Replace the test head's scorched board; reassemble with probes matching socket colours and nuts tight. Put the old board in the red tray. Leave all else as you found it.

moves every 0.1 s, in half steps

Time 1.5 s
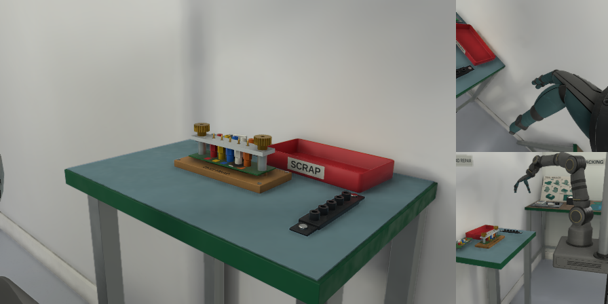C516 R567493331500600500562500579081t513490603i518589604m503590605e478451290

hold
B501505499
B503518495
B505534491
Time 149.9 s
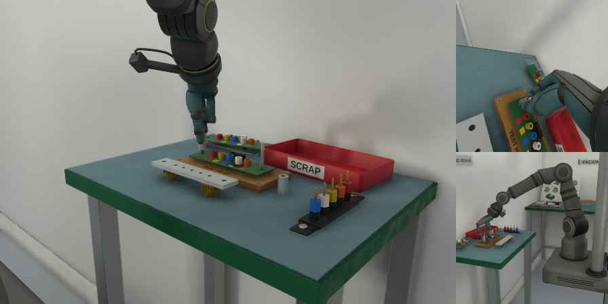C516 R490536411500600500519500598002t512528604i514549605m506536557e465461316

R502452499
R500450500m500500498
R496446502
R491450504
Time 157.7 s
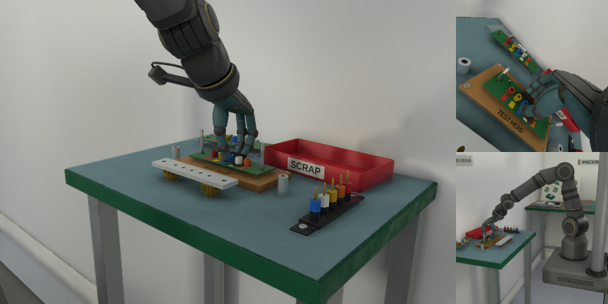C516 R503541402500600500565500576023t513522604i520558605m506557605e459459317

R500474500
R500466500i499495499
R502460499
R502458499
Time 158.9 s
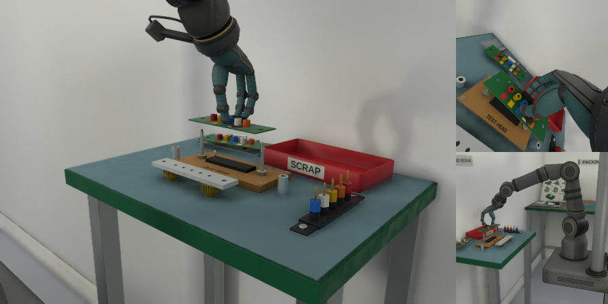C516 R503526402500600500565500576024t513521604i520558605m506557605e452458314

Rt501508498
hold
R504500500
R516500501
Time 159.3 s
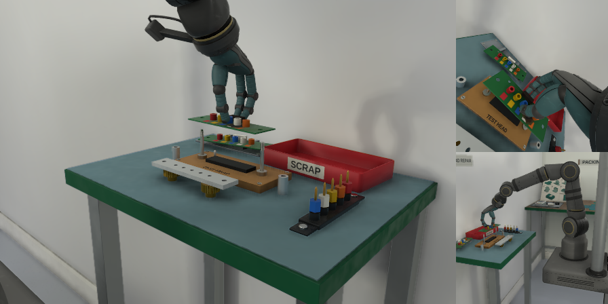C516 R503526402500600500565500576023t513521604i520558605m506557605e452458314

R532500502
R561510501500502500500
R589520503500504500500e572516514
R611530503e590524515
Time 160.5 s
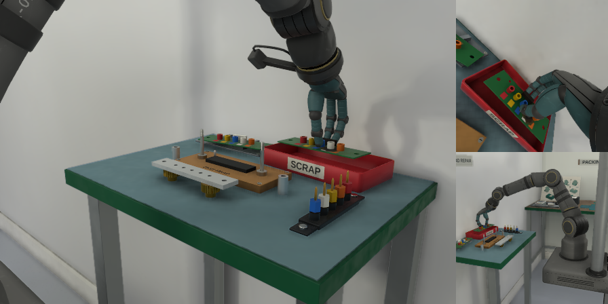C516 R540536403500600500568499573023t513522604i520558605m505556605e480468320

hold
hold
R501512502501496502500
R503526501501494502500
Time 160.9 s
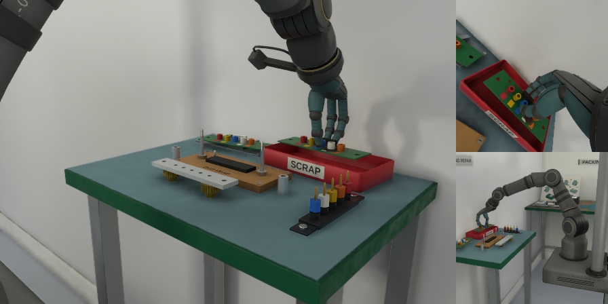C516 R540536403501600501569499573023t513521604i520558605m505556605e480468320

R503542501501494502500
R503546501
R500540500
R500526500
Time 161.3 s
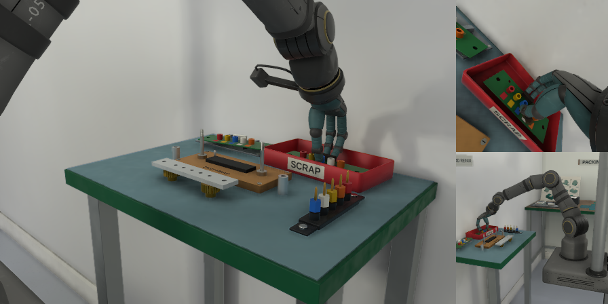C516 R541543404500600501567499575023t513521604i520558605m505556605e483470321

R500512500
hold
hold
hold
R500502500t500506499i500497499m500498499
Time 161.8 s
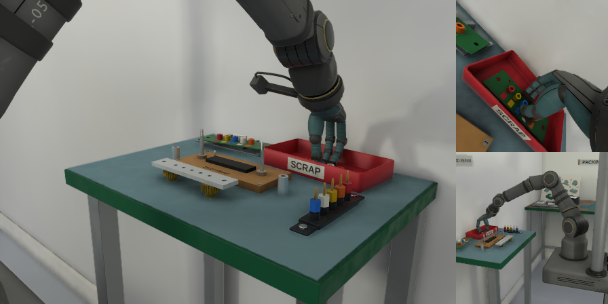C516 R540545404500600502567499575024t513521604i520558605m505557605e483471321

Rt500502500i500499500m500499500
Rt500499500i500501500m500501500
R500498500t500499500m500501500
R500486500t500498500i500502500m500502500
R498472501t500498500i500503500m500503500
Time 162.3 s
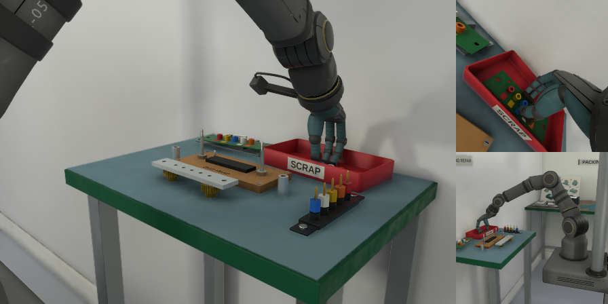C516 R540545404500600502567499575027t513519604i520559605m505558605e483471321

R489456510500498500500t500497500i500503500m500503500
R475450526500496500500i500503500m500504500
R453460548500492500500t500498500
R433476567500488500500
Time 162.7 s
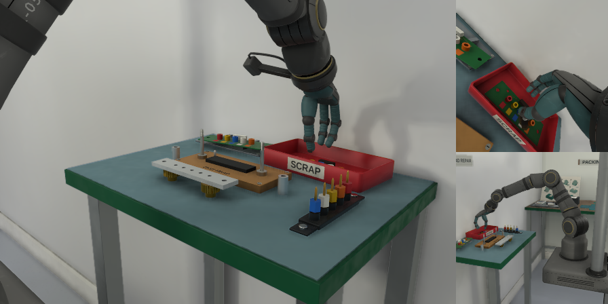C516 R537538407500600502565499576034t513517604i520563605m505562605e480469322

R418488581500486500500
R410494588498486501500e491510540
R407496591498486501500
R407496591500484500500
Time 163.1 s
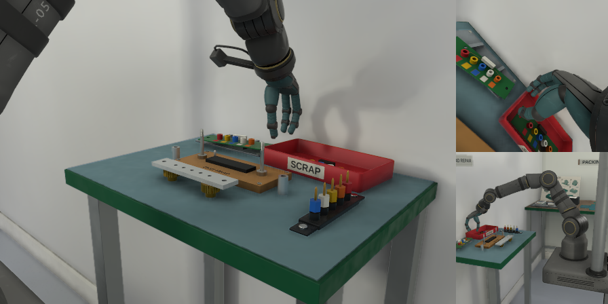C516 R522536422499600501559500581034t513516604i520563605m505563605e479470329

R411496587499486498500
R418498579499486498500
R437504563500490500500
R456510542500492500500
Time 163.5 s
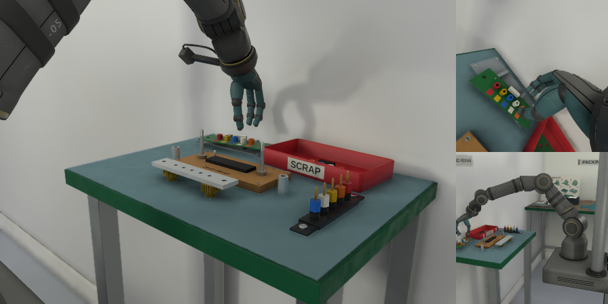C516 R508536435500600500552500585034t513516604i520563605m505563605e476474337

R478510522
hold
hold
hold
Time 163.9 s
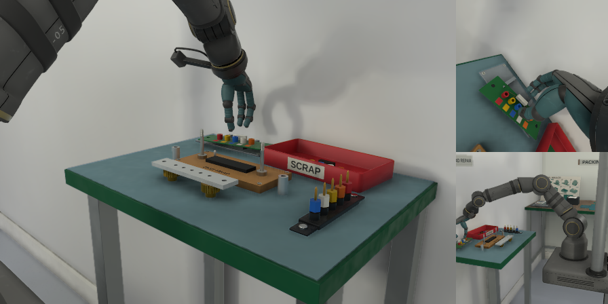C516 R505537438500600500550500586034t513516604i520563605m505563605e476475339

R502512499501500502500
R502522499
R502530499
R500528500501500502500
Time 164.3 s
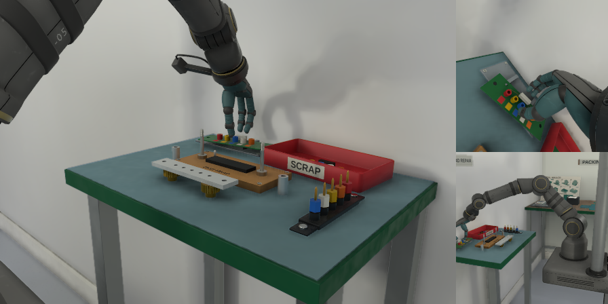C516 R505541438500600500550500586034t513516604i520563605m505563605e476476340

R500518500
hold
R502502499
hold
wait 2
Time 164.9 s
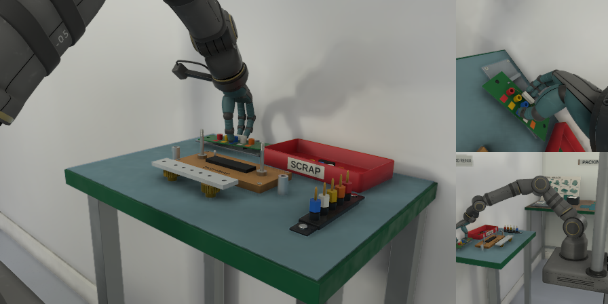C516 R505543438499600500551500586034t513516604i520563605m505563605e477476340

Rt500505500i500495500m500495500
hold
Rt500505500i499495500m500495500
Rt500504500i499495500m500495500
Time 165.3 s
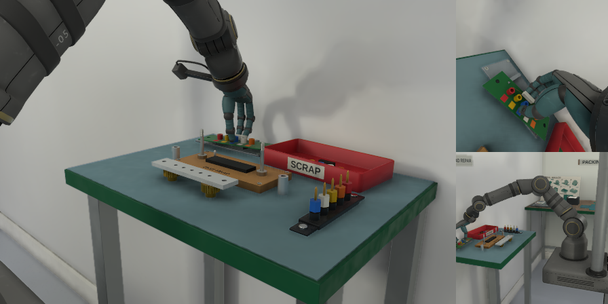C516 R505543438499600500551500586026t513520604i520558605m505558605e477476340

Rt500499500i500499500m500495500
Rt500503499i500499499m500499499
Rt501509498i500497499m500498498
Rt501513497i499495499m500497498
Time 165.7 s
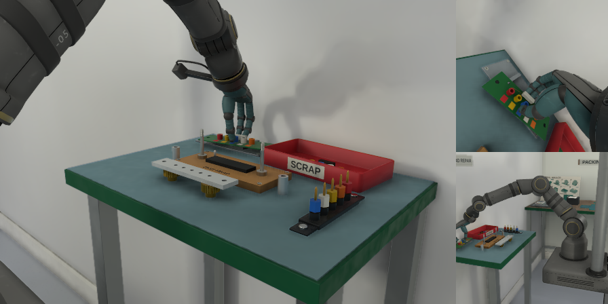C516 R505543438499600500551500586024t513521604i520557605m506557605e477476340

R501492497m500495498
R500482496t500509498
R500472482500502500500t500506499i500496499m499496499
R499466462500506500500
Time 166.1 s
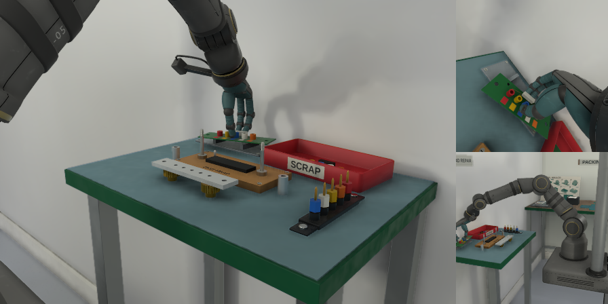C516 R505540437499600500551500586023t513521604i520557605m505557605e476475339

R499462436500510500500i500497499
R497456408500512500500m500496499
R497452386500514500500t501508498
R496448375500516500500t501509498i499496499
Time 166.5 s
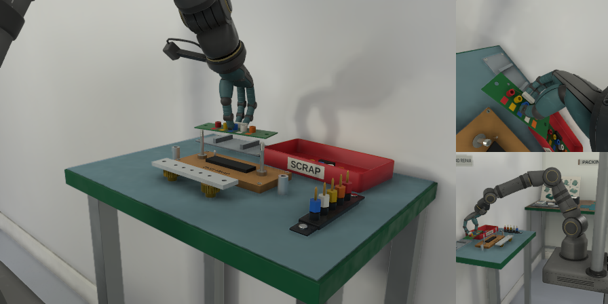C516 R505532422499600501557499582023t513521604i520557605m505557605e470466328

R496458379498516501500t501511497m500495498
R496472393498516501500i499495499
R497490419498512501500m500494498
R498504447
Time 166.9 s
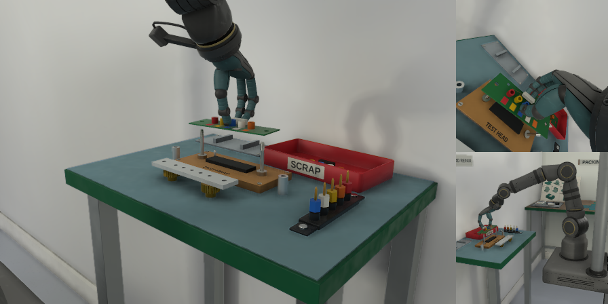C516 R504528405500600501564499577023t513522604i520556605m505557605e456459316

R500510473
R501508488498502501500t500507499i500497500m500496499
hold
hold
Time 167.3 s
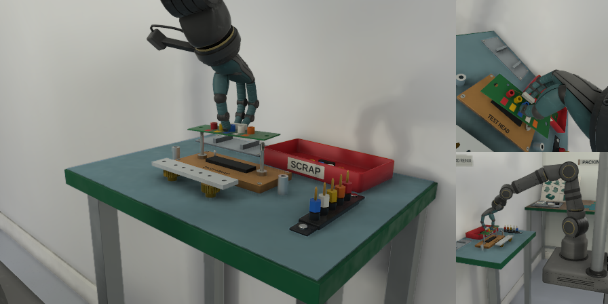C516 R504529402499600501565500576023t513521604i520557605m506557605e454458314

hold
R501500502504508503500
R498500501506516504500
R498500501506516504500
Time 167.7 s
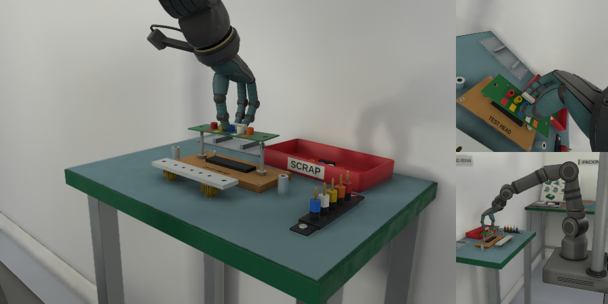C516 R503529403498600503569499573023t513521604i520557606m506557605e454458314

hold
hold
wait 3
R503500501500502500500
R503502501
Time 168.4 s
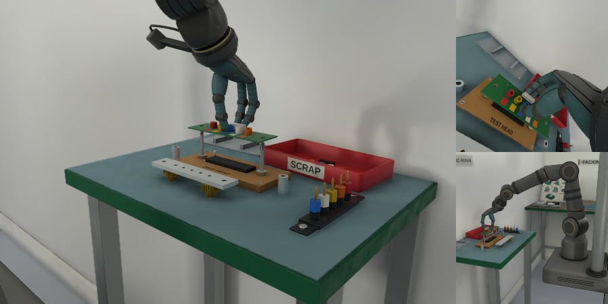C516 R503529403498600504570499571023t513521604i520557606m506557605e453458314

R502506499501502502500
R502508499
R502508499
R502508499
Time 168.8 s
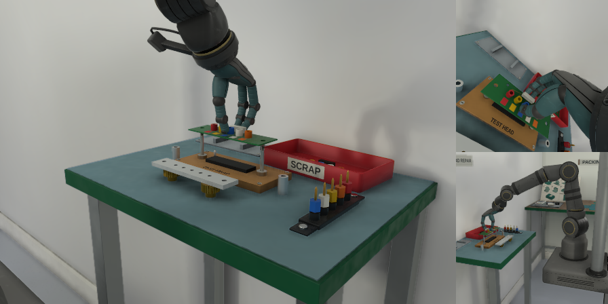C516 R503530403497600504571499570023t513521604i520557606m506557605e454458315

R500508500
R500508500
hold
hold
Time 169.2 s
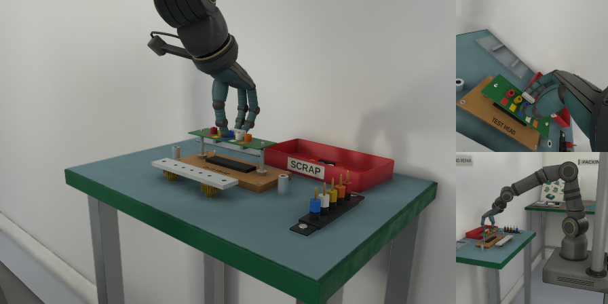C516 R503532403497600504571499570023t513521604i520557606m506557605e454458315

hold
hold
R502504499
R502508499
R502512499
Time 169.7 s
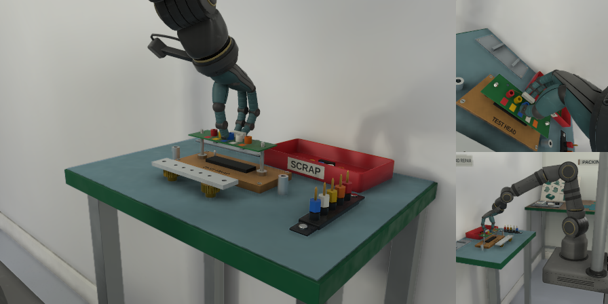C516 R503533403497600504571499570023t513521604i520557606m506557605e454458315

R500512500
R500514500
R500514500499500498500
R502514499
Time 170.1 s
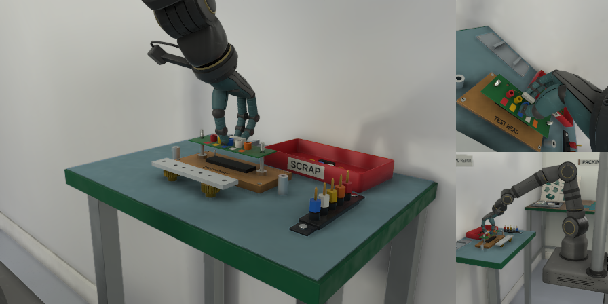C516 R503535403498600504571499570023t513521604i520557606m506557605e455459315

R503514501
R502514499
R500514500
R500512500
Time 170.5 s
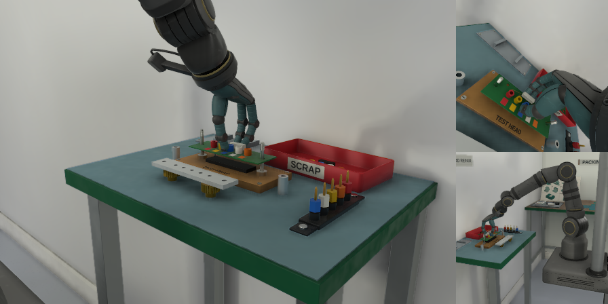C516 R503538403498600504571499570023t513521604i520557606m506557605e456459316

R502512499
R502512499
R502514499
R500514500
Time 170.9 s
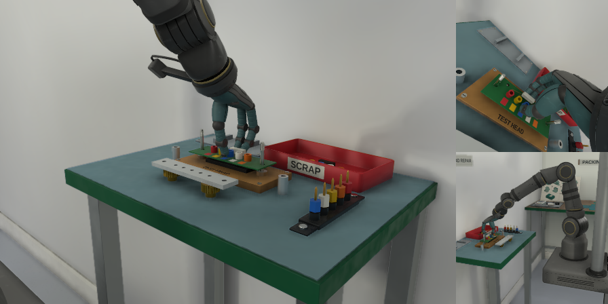C516 R503540403498600504571499570023t513521604i520557606m506557605e457459317

R500514500t502507498i500496499m499496499
hold
hold
hold
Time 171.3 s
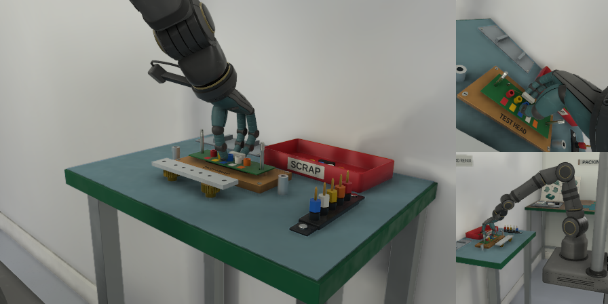C516 R503541403498600504571499570023t513521604i520556605m505557605e458459317

hold
R503500501t500504499i500498499m500498499
R503502501t499500500i500501500m501500500
Rt500499500m500501500
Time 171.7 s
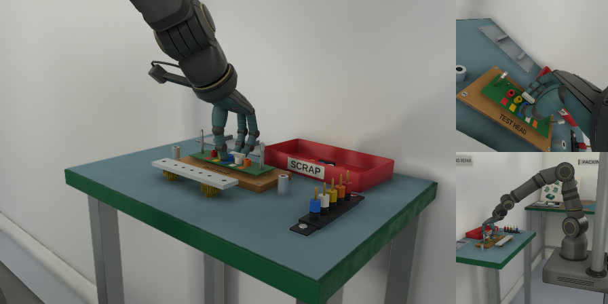C516 R503542403498600504571499570024t513521604i521557605m505558605e458459317

R502498499t500499500i500502500m500502500
R502486499t500498500i500502500m499503500
R502474499t500497500i500503500m500503500
R500464500t500496500i500504500m500504500
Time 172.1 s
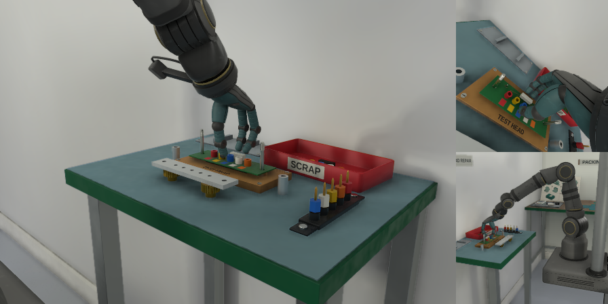C516 R503539403498600504571499570030t513518604i521560605m505561605e457459317

R500464500t500498500i500504500
R500474500t500499500
Rt500499500
hold
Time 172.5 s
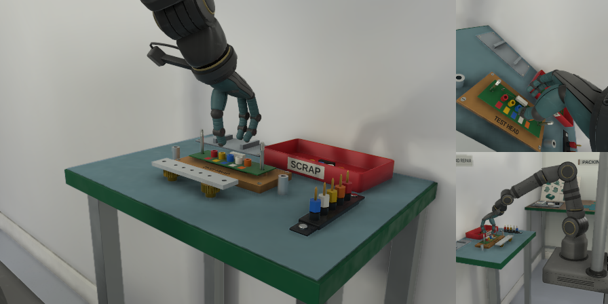C516 R503535403498600504571499570035t513516604i521563605m505563605e455459316

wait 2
Rt500499500i499501500m500499500
Rt500494501i498508501m500491496
Rt500485501i496517501m499481483
Rt500478500i495522499m500476467
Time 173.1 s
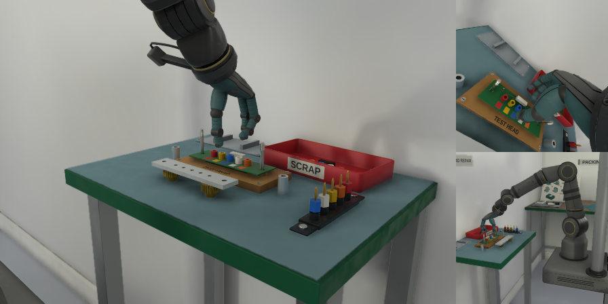C516 R503535403498600504571499570044t513506605i518576607m504548594e455459316

Rt500480498i494517497m500483464
Rm501493478
Rm500499490
Rm500500496
